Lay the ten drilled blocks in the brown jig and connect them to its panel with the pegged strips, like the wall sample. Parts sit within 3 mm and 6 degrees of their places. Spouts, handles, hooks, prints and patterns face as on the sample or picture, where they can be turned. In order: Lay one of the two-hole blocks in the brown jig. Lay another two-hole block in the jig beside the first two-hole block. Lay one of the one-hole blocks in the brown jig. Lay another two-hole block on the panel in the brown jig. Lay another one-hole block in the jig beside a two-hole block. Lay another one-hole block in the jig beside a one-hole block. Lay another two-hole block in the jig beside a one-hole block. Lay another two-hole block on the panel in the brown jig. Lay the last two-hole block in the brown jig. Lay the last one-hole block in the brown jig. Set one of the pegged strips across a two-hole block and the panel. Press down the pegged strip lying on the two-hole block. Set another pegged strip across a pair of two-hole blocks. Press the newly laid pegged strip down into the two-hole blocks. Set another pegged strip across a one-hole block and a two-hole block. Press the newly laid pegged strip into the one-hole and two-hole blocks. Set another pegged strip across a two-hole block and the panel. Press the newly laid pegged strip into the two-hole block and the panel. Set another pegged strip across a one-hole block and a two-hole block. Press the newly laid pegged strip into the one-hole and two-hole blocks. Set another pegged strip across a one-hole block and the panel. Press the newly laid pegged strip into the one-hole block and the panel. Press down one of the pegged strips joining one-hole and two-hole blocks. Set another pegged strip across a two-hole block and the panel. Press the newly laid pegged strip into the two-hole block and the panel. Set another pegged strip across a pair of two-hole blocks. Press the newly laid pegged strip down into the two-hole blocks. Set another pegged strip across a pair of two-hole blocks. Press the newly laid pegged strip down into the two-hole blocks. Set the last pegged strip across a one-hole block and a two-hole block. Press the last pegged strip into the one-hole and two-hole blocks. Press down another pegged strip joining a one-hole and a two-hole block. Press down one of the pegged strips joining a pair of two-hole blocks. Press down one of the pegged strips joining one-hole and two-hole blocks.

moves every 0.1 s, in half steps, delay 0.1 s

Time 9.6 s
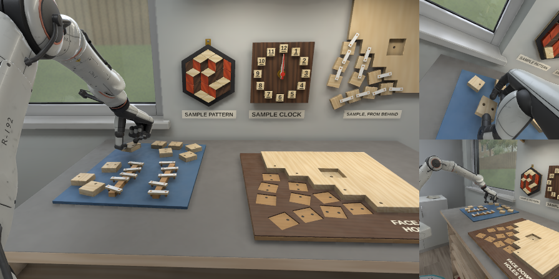C519 R426582478485599507543500590024t524535655i523599657m509562590r486558581l469559573e435488344

R598488460498528499500
R599496461498528499500m500501500r499502499
R603498459498530499500
R602500458498530499500
R602498458498530499500
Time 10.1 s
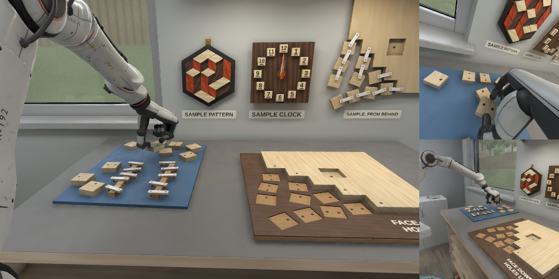C519 R455579467488599511568500573025t524535655i523599657m509564589r485561579l469559572e442481335

R598498460498530499500
R600500459498530499500
R600500459498530499500
R600498459497530498500
R600498459497530498500
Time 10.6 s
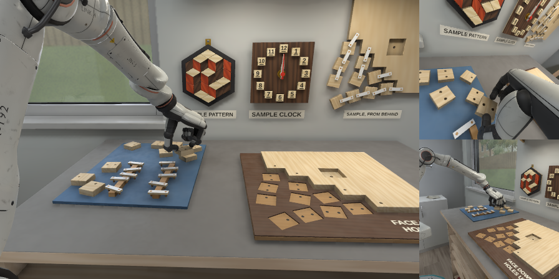C519 R482579456491599513586501552025t524535655i523599657m509564589r485561579l469559572e448479331

R598500460498528499500
R599500458498528499500
R599498458498530499500
R600498459498530499500
R598500460498530499500
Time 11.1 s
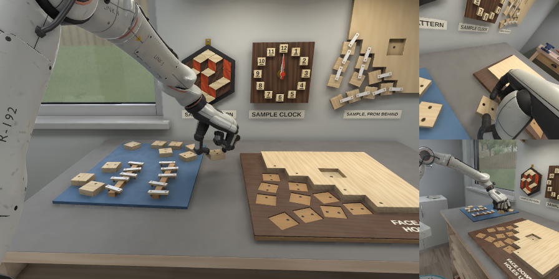C519 R509579446494599515596502527025t524535655i523599657m509564589r485561579l469559572e455479330

R598500460498530499500
R599498461500530497500
R598500460497528498500
R595502460497528498500
R590506463498528499500
